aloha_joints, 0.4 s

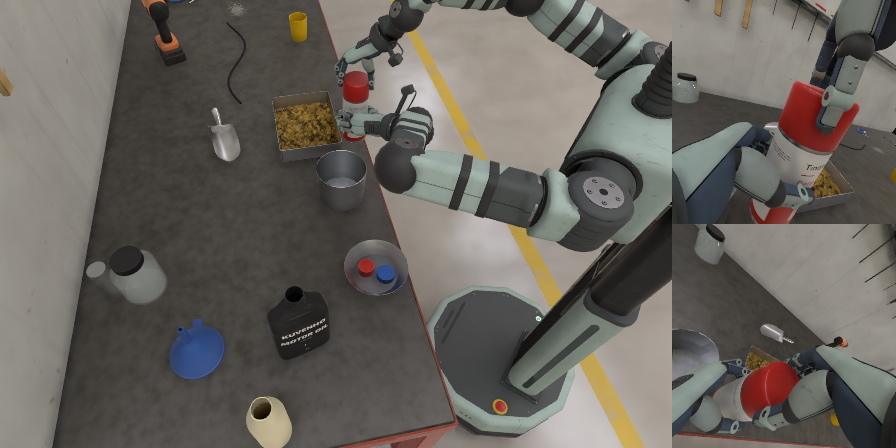R joints 109 4 90 59 71 7 -54, 621 22 270, 0 -1 -100, 94 34 0, 59, tips 13 4 106, 17 77 107, 3 75 105, -11 76 102. L joints 95 22 67 102 33 70 40, 622 23 186, 71 -61 -36, -65 -76 0, 62, tips 12 -4 105, 17 -80 107, 3 -76 105, -11 -76 103. Torso joints 786. Camera 161 775 910, 34 -48 -81, -83 -56 -1
[1.652, 0.381, 1.176, 1.788, 0.584, 1.219, 0.697, 0.76, 0.012, -0.004, 0.105, 0.017, -0.080, 0.107, 0.003, -0.076, 0.105, -0.011, -0.076, 0.103, 1.896, 0.071, 1.563, 1.036, 1.235, 0.122, -0.942, 0.74, 0.013, 0.004, 0.106, 0.017, 0.077, 0.107, 0.003, 0.075, 0.105, -0.011, 0.076, 0.102, 0.786]

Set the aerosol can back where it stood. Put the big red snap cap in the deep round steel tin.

[1.651, 0.384, 1.181, 1.791, 0.589, 1.218, 0.697, 0.58, 0.018, -0.042, 0.097, 0.017, -0.067, 0.108, 0.004, -0.065, 0.103, -0.011, -0.071, 0.103, 1.921, 0.065, 1.567, 1.022, 1.248, 0.105, -0.945, 0.55, 0.014, 0.034, 0.104, 0.017, 0.063, 0.108, 0.003, 0.063, 0.103, -0.011, 0.076, 0.102, 0.786]
